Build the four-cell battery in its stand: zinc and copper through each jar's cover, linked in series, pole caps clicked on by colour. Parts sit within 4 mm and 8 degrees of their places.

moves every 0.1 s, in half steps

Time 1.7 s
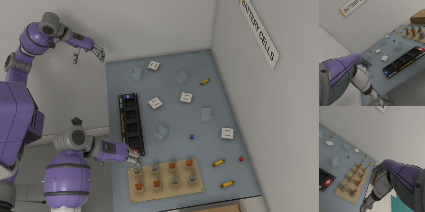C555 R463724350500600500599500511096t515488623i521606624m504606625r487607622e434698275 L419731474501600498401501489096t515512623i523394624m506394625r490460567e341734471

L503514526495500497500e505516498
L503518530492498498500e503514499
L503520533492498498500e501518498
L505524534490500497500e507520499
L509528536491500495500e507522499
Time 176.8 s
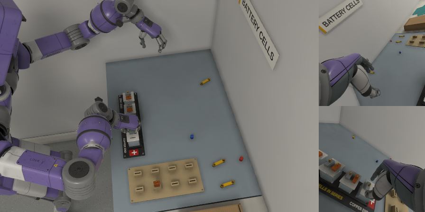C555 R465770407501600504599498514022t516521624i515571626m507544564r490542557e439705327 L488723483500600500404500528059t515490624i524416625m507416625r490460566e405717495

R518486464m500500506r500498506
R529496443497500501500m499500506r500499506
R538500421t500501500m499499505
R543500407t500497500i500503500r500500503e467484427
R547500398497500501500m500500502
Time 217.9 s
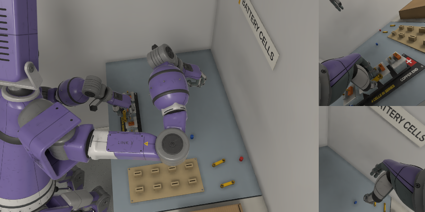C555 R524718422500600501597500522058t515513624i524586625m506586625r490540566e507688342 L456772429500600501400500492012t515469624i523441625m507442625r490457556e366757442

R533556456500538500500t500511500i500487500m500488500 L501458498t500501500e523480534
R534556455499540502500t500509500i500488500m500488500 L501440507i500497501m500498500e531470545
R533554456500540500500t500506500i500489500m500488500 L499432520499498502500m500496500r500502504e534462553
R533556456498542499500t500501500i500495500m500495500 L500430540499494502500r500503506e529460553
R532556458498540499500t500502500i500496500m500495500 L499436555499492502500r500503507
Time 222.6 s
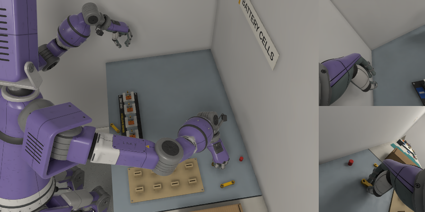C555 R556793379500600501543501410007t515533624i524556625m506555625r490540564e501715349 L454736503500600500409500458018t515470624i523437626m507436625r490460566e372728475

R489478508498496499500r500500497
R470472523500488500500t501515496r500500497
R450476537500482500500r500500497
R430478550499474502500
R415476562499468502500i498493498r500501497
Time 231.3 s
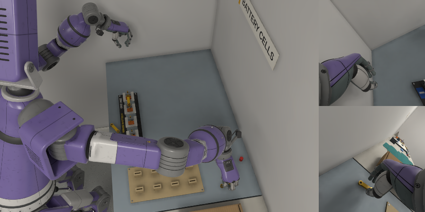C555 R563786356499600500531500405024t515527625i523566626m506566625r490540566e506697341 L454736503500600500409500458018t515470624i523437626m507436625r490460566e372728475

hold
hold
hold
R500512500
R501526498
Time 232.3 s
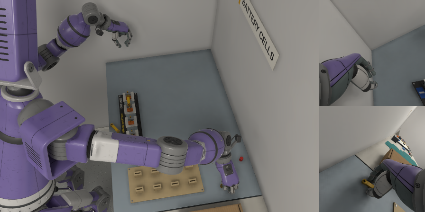C555 R563793356500600500531500405024t515527625i523566626m506566625r490540566e505701344 L453736503500600500409500458018t515470624i523437626m507436625r490460566e372728475

hold
Rt500507500i500494500m500495500
Rt500507499i500494499m500495500
Rt500507499i500494499m500495500
R499506497497500501500t500507499i500494500m500495500
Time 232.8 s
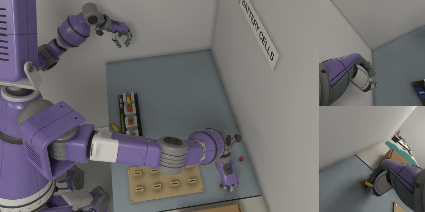C555 R563793356500600501531501405011t515533625i524558625m506558625r490540566e505701344 L453736503500600500409500458018t515470624i523437626m507436625r490460566e371728475

Rt500501499i500499500m500497500
Rt501507498i499499499m500498499
Rt501513496i499497498m500496498r500500497
Rt502517495i499495498m499495497
R498492499i499494498r500500497
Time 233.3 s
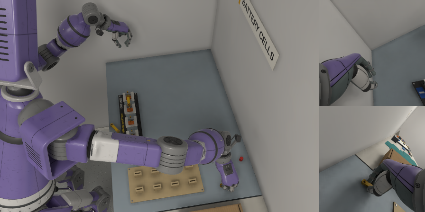C555 R563793356500600500531500405008t515534624i523557625m506557625r490540564e505701344 L453736503500600500409500458018t515470624i523437626m507436625r490460566e372728475

R497468501t501515495i499493498m499494497r500500497e503472486
R490448506500496500500
R479440514500492500500r500500497
R464444527500486500500
R449454539500480500500r500501497
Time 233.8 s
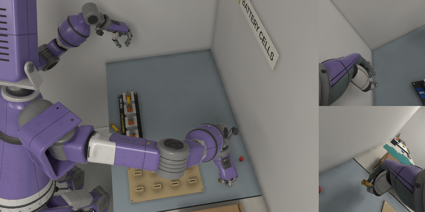C555 R559781359501600500537500407007t515535624i524557626m506557625r490540560e506693337 L454736503500600500409500458018t515470624i523437626m507436625r490460566e372728475

R431464552499472502500
R419476562499468502500
R411482569500466500500i498492497r500501498
R405486573500464500500e502488505
R406486571499462502500e504490518
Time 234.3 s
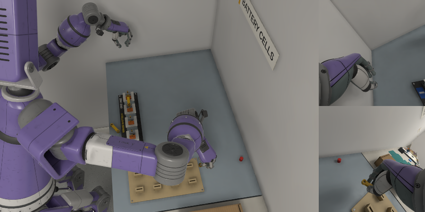C555 R541775372501600500558499419007t515535624i523557625m506557625r490542557e505689332 L454736503500600500409500458018t515470624i523437626m507436625r490460566e372728475

R406486571499462502500r500501499e506494528
R405486573501462503500e507496535
R405486573501464503500e508496547
R406486571500464500500e508498556
R406486571500462500500e506500564
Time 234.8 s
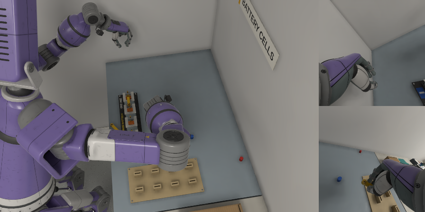C555 R516771391500600500582500443007t515535624i523557625m506557625r490543555e507688343 L454736503500600500409500458018t515470624i523437626m507436625r490460566e372728475

R406486571499462502500e503500573
R406484571499464502500e500500580
R408486570499464502500e494500587
R405486573502462501500t500513496e489498593
R406486571502464501500e482502594
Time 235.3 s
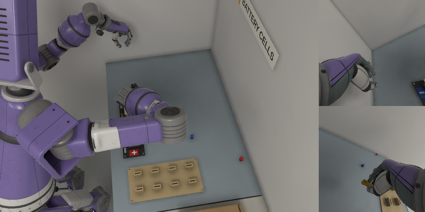C555 R489767411501600500597499476007t515535624i523557625m506557625r490543555e506688364 L454736503500600500409500458018t515470624i523437626m507436625r490460566e372728475

R406486571499464502500e473506596
R409486568499464502500e469502592
R411486569500464500500
R424488558500470500500
R439492545500476500500
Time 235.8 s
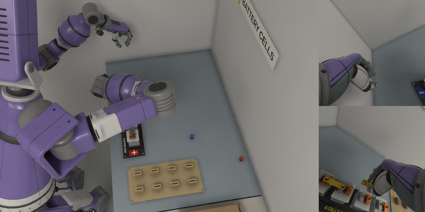C555 R468764427501600500600499505007t514535624i523557625m506557625r490543555e497688388 L454736503500600500409500458018t515470624i523437626m507436625r490460566e372728475

R464502527501484503500
R481514515
R495518506
hold
hold
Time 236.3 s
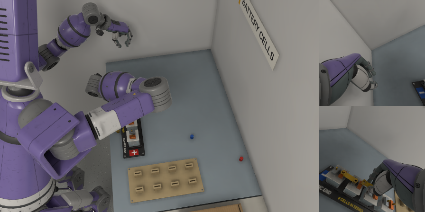C555 R461766432500600500599500514007t514535624i523557625m506557625r490543555e495690392 L454736503500600500409500458018t515470624i523437626m507436625r490460566e372728475

R501500498
hold
hold
R500500500500498500500
R501502503499492502500
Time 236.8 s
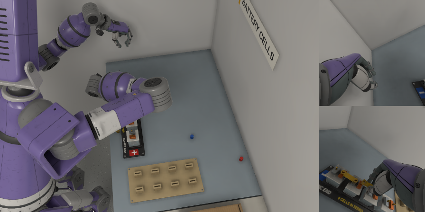C555 R461766432500600500599500515007t514535624i523557625m506557625r490543555e495690392 L454736503500600500409500458018t515470624i523437626m507436625r490460566e372728475

R502504505499486506500
R503506504499488506500
R502506501
R500506500
R498508499
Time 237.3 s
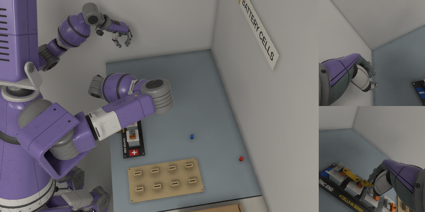C555 R461767432497600499598503521007t514535624i523557625m506557625r490543555e496690390 L454736503500600500409500458018t515470624i523437626m507436625r490460566e372728475

R500510500
R500512500
R500512500
R500498500
hold
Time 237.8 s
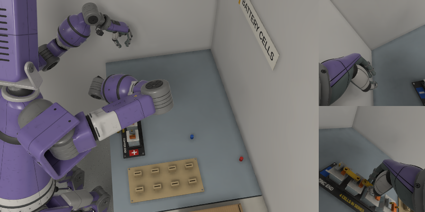C555 R461768432497600499598503521007t514534624i523556625m506557625r490543555e496691390 L454736503500600500409500458018t515470624i523437626m507436625r490460566e372728475

hold
hold
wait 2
R500502500
R500506500501502498500
R498510499500504496500
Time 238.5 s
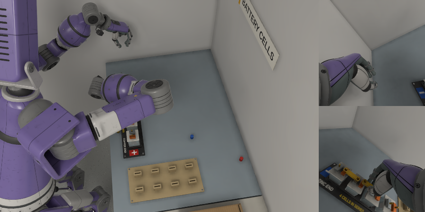C555 R461769432497600499598503521007t514534624i523556625m506557625r490543555e496691390 L454736503500600500409500458018t515470624i523437626m507436625r490460566e372728475

R498512499501506494500
R498514499501506494500
R500498500499498502500t503514496
hold
hold
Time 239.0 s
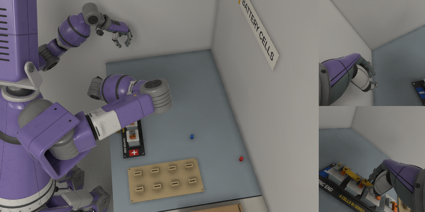C555 R461769432499600499598501520007t514534624i523556625m506557625r490543555e495691391 L454736503500600500409500458018t515470624i523437626m507436625r490460566e372728475

R500500500
hold
hold
R502500501
R501506503496500500500
R500510504492500498500
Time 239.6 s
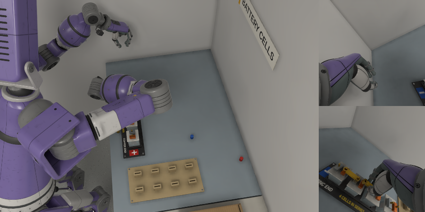C555 R461770432499600499598502520007t514534624i523556625m506557625r490543555e495692392 L454736503500600500409500458018t515470624i523437626m507436625r490460566e372728475

R498510504490498497500
R499506502494498499500
hold
hold
hold
hold
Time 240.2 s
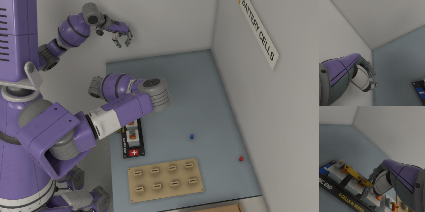C555 R461771433499600494598502520007t514534624i523557625m506557625r490543555e494692393 L454736503500600500409500458018t515470624i523437626m507436625r490460566e372728475

hold
R500502500
hold
hold
hold
Rt501507498i500496498m500497499 Lt500505500i501494500m500495500
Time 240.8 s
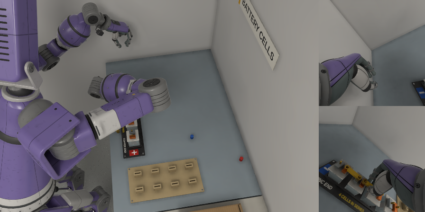C555 R461771433500600494598502520007t514534624i523557625m506557625r490543555e494692393 L454736503500600500409500458019t515470624i523437626m507436625r490460566e372728475

Rt500499500i500499500m500499500 Lt500511500i501489500m500489500
Ri500501500m500501500 Lt500512500i500487500m500488500
Rt500499500i499502500m500502500
Rt500499500i500503500m500503500
Rt500498500i500503500m500503500
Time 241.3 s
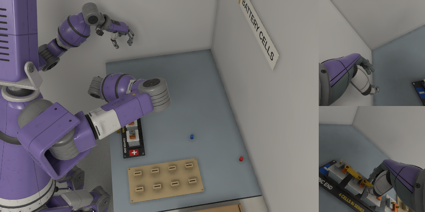C555 R461771433499600494598502520013t514532625i523559625m506559625r490543555e494692393 L454736503500600500409500458044t515482624i523423626m507424625r490460566e372728475

Rt500497500i500503500m500503500
Ri500503500m500503500r500498504
Rt501499500r500499505
Rr500500507
R500490500t501501500r500499506
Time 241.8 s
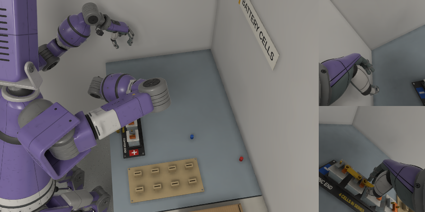C555 R461771433499600494598502520018t515529625i523563625m506563625r490542562e494692393 L454736503500600500409500458045t515483624i523423626m507424625r490460566e372728475

R500476500r500499505
R508468497r500499503 L502496496
R520474497500498500500 L505492491500498500500
R542482492500496500500i501500500 L510496476500492500500
R569488488502494501500 L516510459500486500500
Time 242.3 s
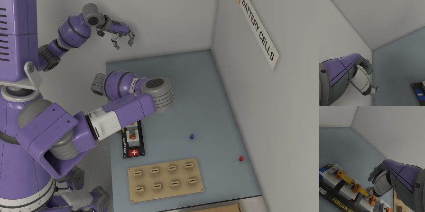C555 R467765432500600494597502522018t515530625i524563625m506563625r490540566e497688389 L455735500500600500411500454045t515483624i523423626m507424625r490460566e373728475

R591488484502490501500 L521526437500478500500
R607488480503488499500 L524538413500470500500
R614486479504488500500 L523546397500464500500
R614486479504490500500 L518548395500462500500
R615486482503490499500 L510548393500460500500e526534453
